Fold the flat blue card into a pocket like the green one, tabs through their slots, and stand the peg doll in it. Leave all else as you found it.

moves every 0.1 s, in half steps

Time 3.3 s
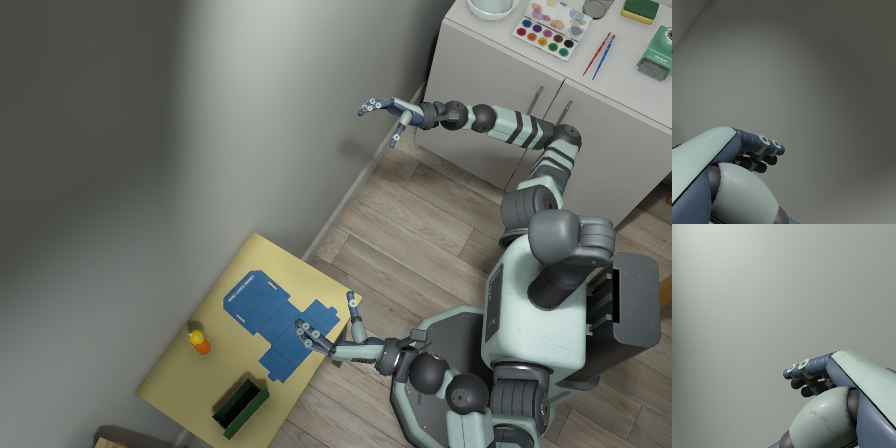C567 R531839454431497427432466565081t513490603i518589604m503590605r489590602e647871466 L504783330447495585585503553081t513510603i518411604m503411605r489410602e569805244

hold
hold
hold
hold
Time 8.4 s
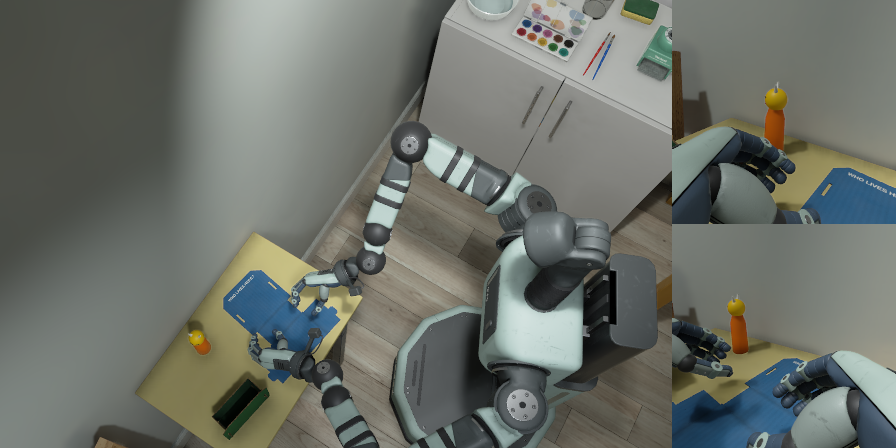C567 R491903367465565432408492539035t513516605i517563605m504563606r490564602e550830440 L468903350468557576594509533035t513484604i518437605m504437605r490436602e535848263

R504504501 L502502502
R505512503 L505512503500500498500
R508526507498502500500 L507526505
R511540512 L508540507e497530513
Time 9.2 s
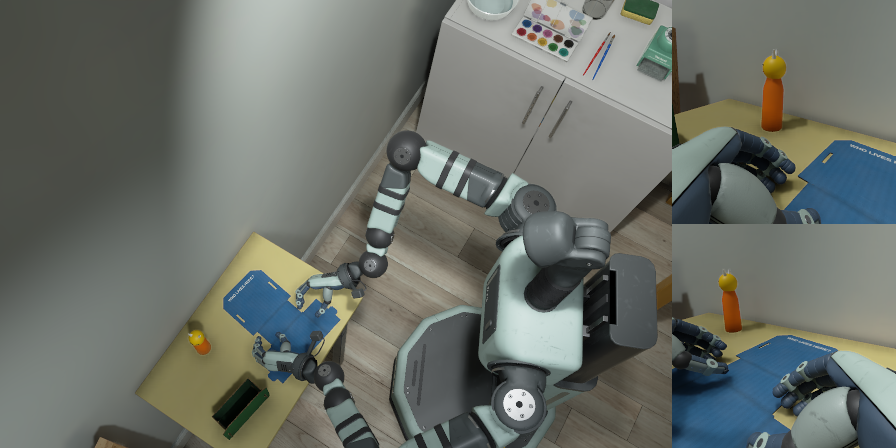C567 R493916370464564432409492540035t513516605i517563605m504563606r490564602e548839440 L469915351468557576594508533035t513484604i518437605m504437605r490437602e534856267

R504514499 L502510502
R504512499
Lr499500500
Rr498499501
Rr498499501 Lr498500501
Rr498499501 L504506499
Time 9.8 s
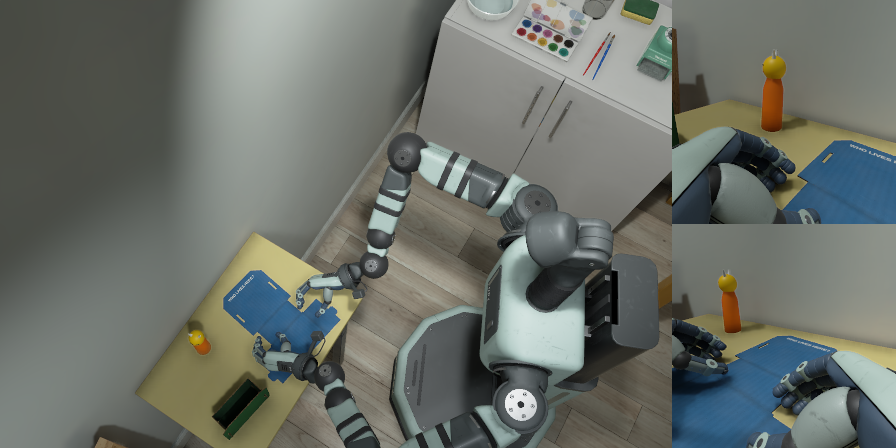C567 R493917370463564432409490540035t513516605i517563605m504563606r491564602e548840439 L470916351468557575594509533035t513484604i518437605m504437605r491436601e534856267

R505508497 L505506497
R509506492 L511504494r498501501
R514502487r497499501 L516502486
R521500481r497498501 L524502480500498498500
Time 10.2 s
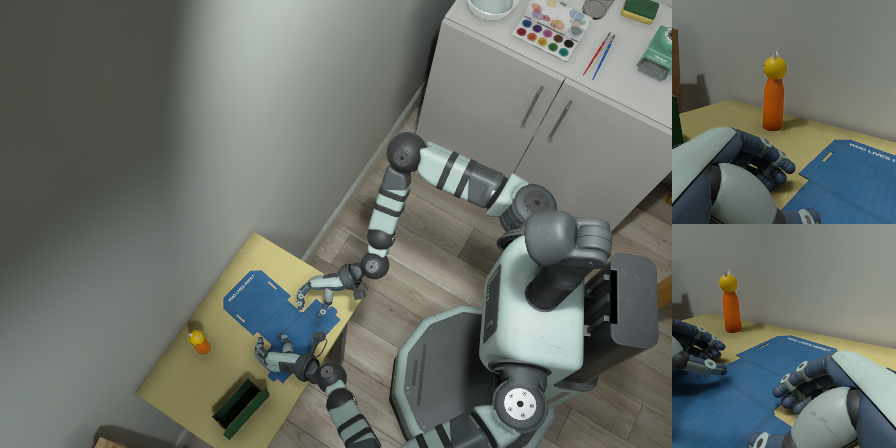C567 R494916369464564432409491540035t513516605i517563605m504563606r491566602e548840439 L471915350468557576594509533035t513484604i518437605m504437605r490435603e535856266

R526500478499496496500r497496500 L531502475r498502500
R528500478 L535502472500496498500r498502499
R530502479500496498500r498495500 L537502472500496498500r498502499
R530504479498496498500r499496500 L539502471500496498500
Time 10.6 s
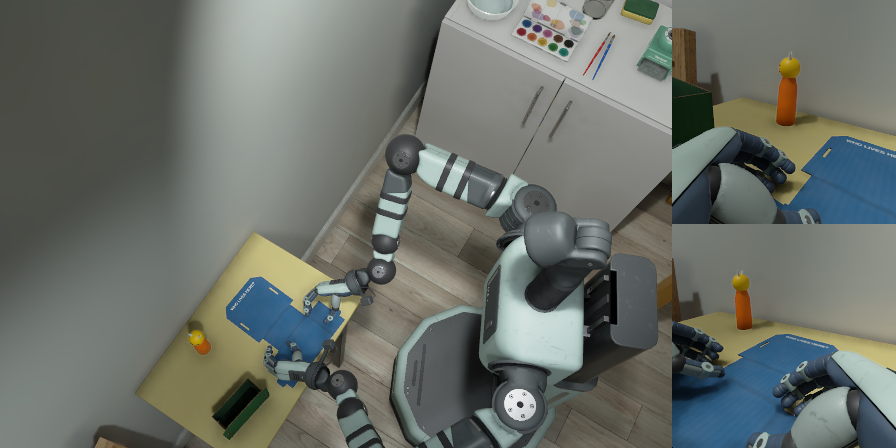C567 R499916365465564432408491538035t513516605i517563605m504563606r488564603e547840438 L477915345466557575593509535035t513484604i518437605m504437605r489436602e538855261

R530504477498496498500r499496500 L539504471500496498500
R530504477500496498500 L537504472500496498500
R528504478500496498500 L535504472500496498500
R525502482500496498500r500497499 L530500477r500501500
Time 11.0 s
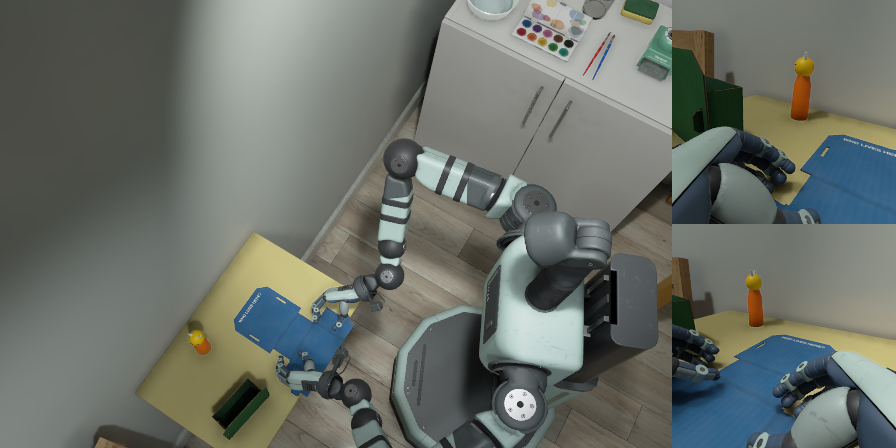C567 R504916360467564430407491536035t513516605i517563605m504563606r488563603e546841435 L484915339464557574592509538035t513484604i518437605m504437605r489437602e541855255

R516498488500496498500 L519494486e515504483
R503486497 L511484494500500500500
R489472504 L504472501499500504500r501500500
R468470513r501502500 L509470502494504511500r501499500
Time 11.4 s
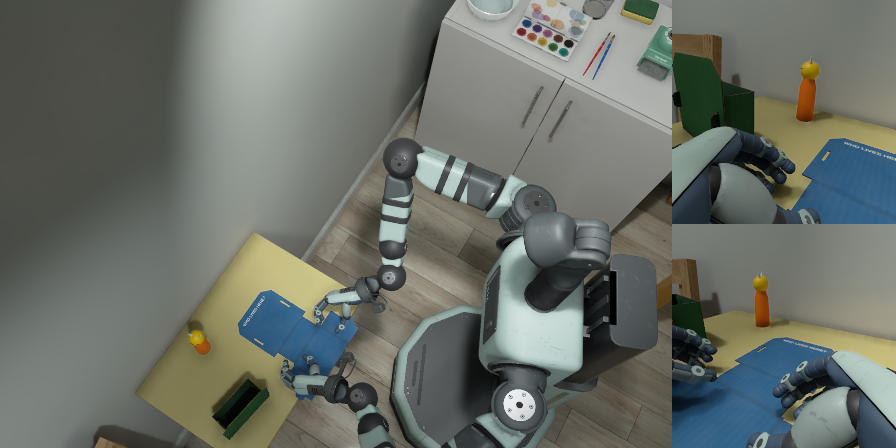C567 R505913359469564430406492534035t513516605i517563605m504563606r488561602e546838436 L487912337464557573592510538035t513484604i518437605m504437605r489437602e544854252

R446478516500498500500r501503500 L520478496490508519500
R426486518500496500500 L527488490487510525500
R412492519 L532496485485512528500
R406496520500498500500 L535498484484512530500
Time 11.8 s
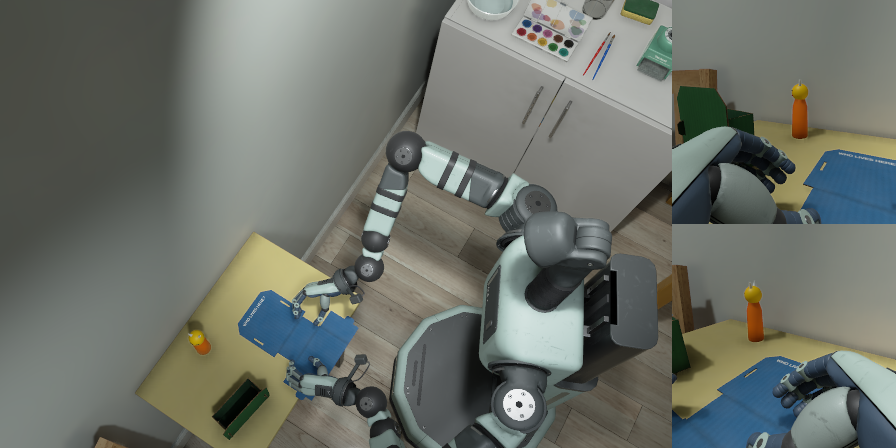C567 R490910363470564429406492533035t513516605i517563605m504563606r489563602e547835437 L491909335459557571591528530035t513484604i518437605m504437605r490437602e545857251

R408498520500498500500 L535498484482512532500
R422498519500498502500 L536500486482512532500
R443496512500498502500 L538500486484512532500e517530492
R469496507 L540500485484512530500e526532486
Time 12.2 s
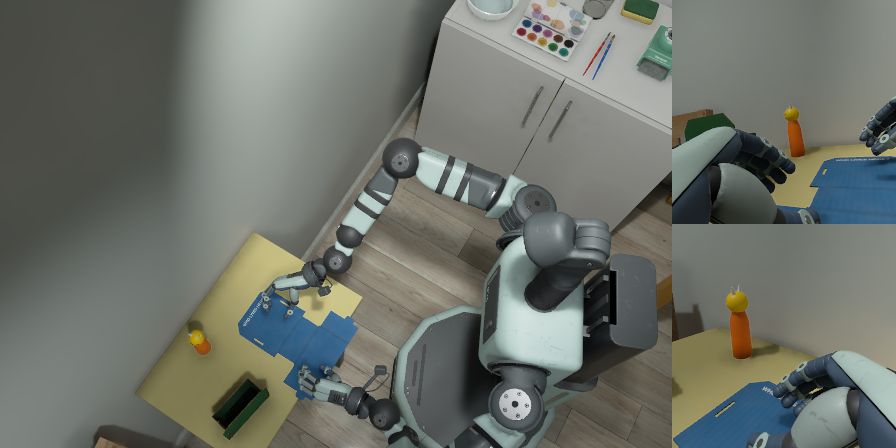C567 R473910366471564429405492531035t513516605i517563605m504563606r489564602e545837434 L498909331452556568584551517035t513484604i518437605m504437605r490437602e548863250

R488498503 L542500487482512530500e533530481
L547502490482512530500e535528480
L551504491482512530500e535526482
L548508494482512528500t500503500i500497500m500498500r500497500e532524487
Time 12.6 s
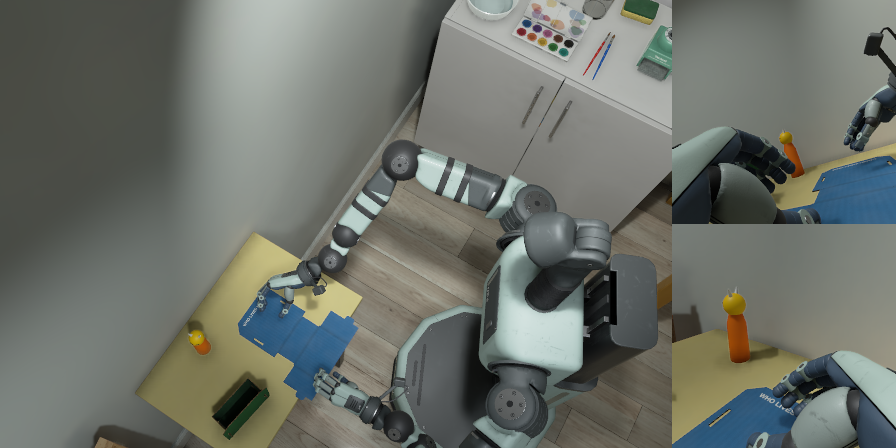C567 R471910367471564429405492531035t513516605i517563605m504563606r489564602e545837433 L508909328445553565571570503035t513484604i518437605m504437605r490437602e556870246

L540512497483512526500e525520491
L527512502486512521500t500502500m500498500e517516494
R502498502 L515512503489508515500e512512497
L505506503494504509500e506508501
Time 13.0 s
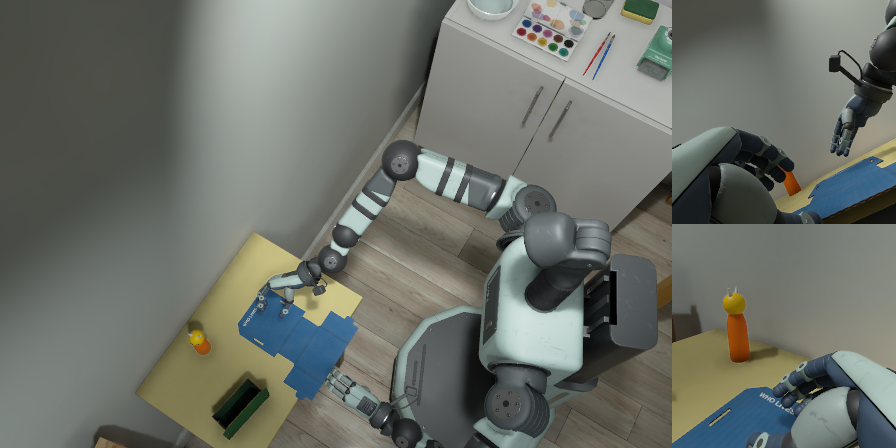C567 R471910367471564429405492531035t513516605i517563605m504563606r489564602e545837433 L513912328442551564559580490040t513487604i518434605m504435605r490434602e560873244

L503502503
hold
hold
hold
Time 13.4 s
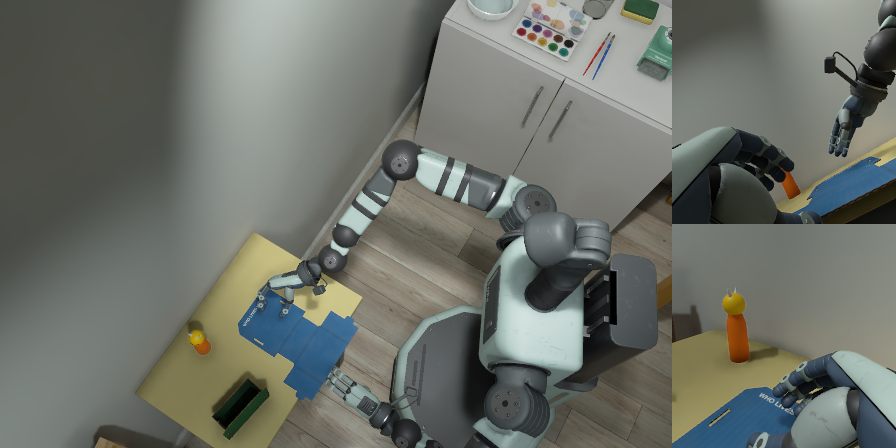C567 R471910367471564429405492531035t513516605i517563605m504563606r489564602e545837433 L514912328441550564557581489040t513487604i518434605m504434605r490434602e561874245

R503506503 L501508504498502502500
R503512503 L500516508497504503500e501512506
R503522503500498500500 L493526516495506505500e502520510
R503526503 L484528522495506507500
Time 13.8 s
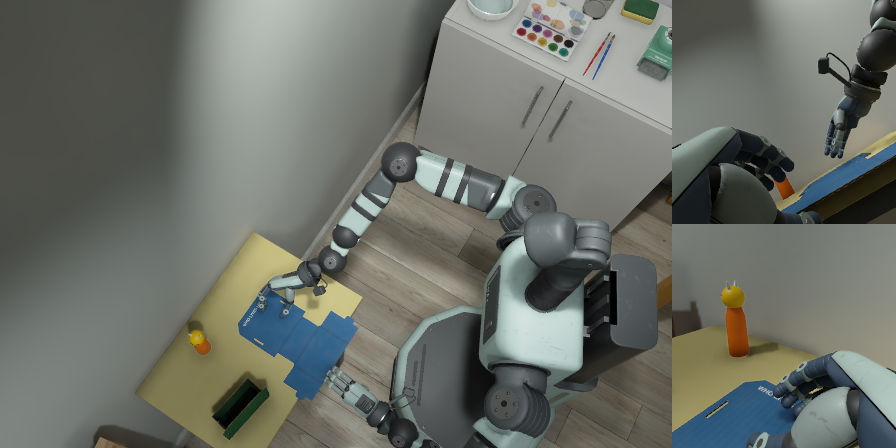C567 R471913367472564429405492530035t513516605i517563605m504563606r489564602e545839433 L512917331442550564554583485040t513487604i518434605m504434605r490434602e561876246

R503524503 L474520532495504505500
R501516504 L465506538
R500508502 L466486534502500502500
Rr500501501 L473470526504498501500
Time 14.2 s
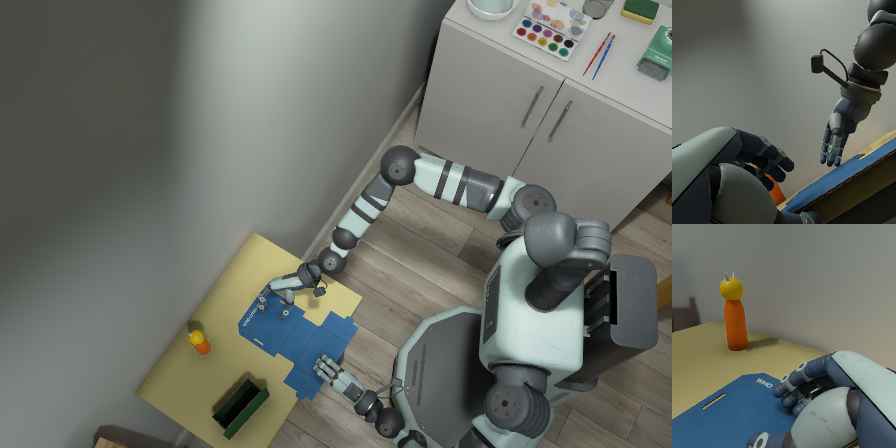C567 R471916367471564429405491530035t513516605i517563605m504563606r490563601e545842432 L505917338442549565553584484040t513487604i518434605m504434605r490434602e556879251

L481452516508496500500
R502506502500500498500 L484436510512496499500
Rr499502501 L481430508514496499500
Rr498502501 L476430513515496501500
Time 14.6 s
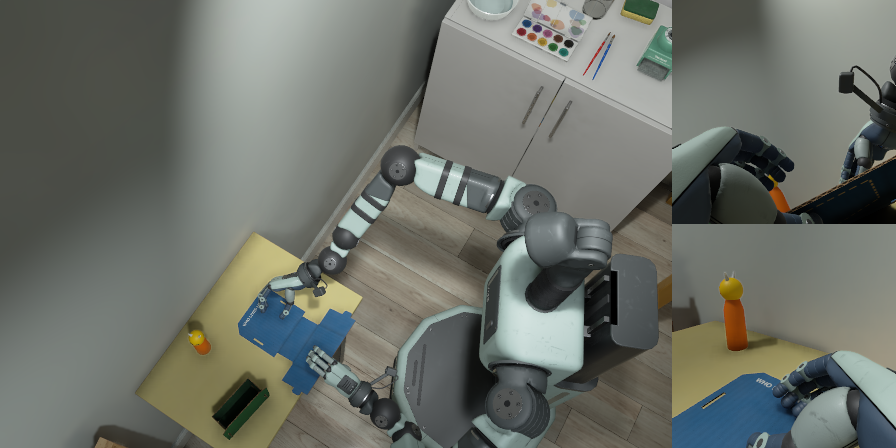C567 R471916367471564429405491530035t513516605i517563605m504563606r491562602e545842432 L501903340440544567553584493041t513488604i518434605m504434605r490434602e554875251

L469434517516494501500e487492507
Rr498503501 L463440520516494501500
Rr498503501 L465454520512496499500
R504506501 L473468516508498500500
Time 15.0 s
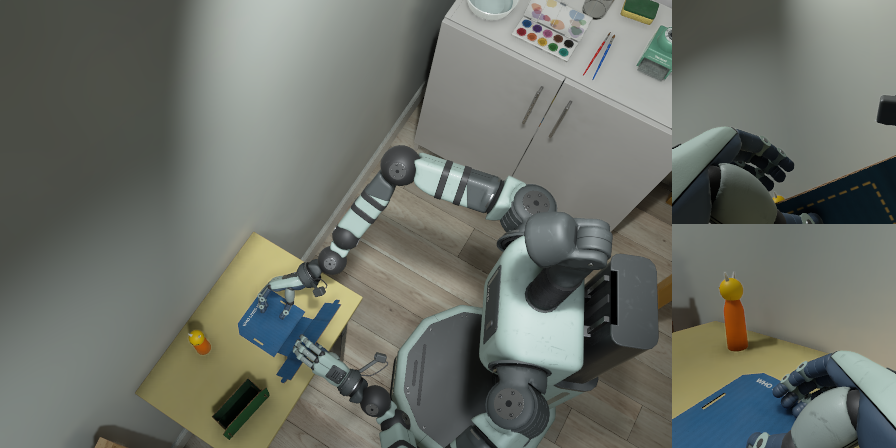C567 R471916367471564429405491530035t513516605i517563605m504563606r490562602e545842432 L494892344438537569554584503041t513488604i518434605m504434605r490434602e550874253

Lt500498500
Rr498503501 L504502499500500500500
L522522489494502499500
Rr497503501 L535538482488504501500
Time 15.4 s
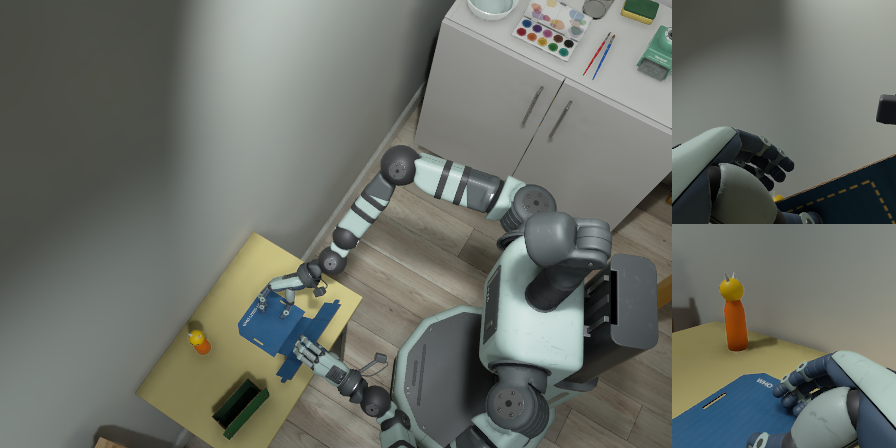C567 R471916367471564429405491530035t513516605i517563605m504563606r490563602e545842432 L496894343438538569554584501040t513487604i518434605m504434605r490434602e550874253

L541552479484504501500
Rr498503501 L541564479484504501500
L540566475485504499500
R502506502 L538558467487504499500t500501500
